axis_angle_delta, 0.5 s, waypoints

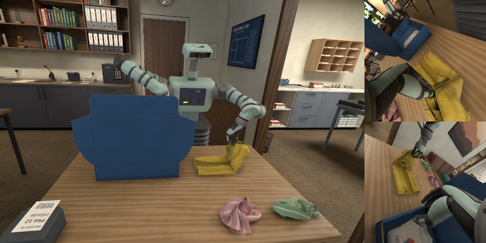R 403 -156 202, 0 1 -100, 82 58 0, 32, tips 13 17 104, 18 62 105, 4 62 105. L 518 158 144, 0 26 -97, -1 97 26, 0, tips 10 -28 106, 15 -41 105, 3 -42 105. Base. Camera 1314 -241 566, -93 14 -35, 13 99 5

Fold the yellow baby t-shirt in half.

right position: 0.0 0.0 0.0; gripper: 3.2; thumb: 0.0 0.0 0.0; index: 0.0 0.1 0.0; middle: 0.0 0.0 0.0
left position: 0.0 -0.7 -0.3; rotation: 1.00 -0.05 -0.01 2.6; gripper: 0.0; thumb: 0.5 -2.2 -0.8; index: 0.2 1.1 -0.5; middle: 0.1 0.6 -0.3
base: 0.0 0.0 0.0
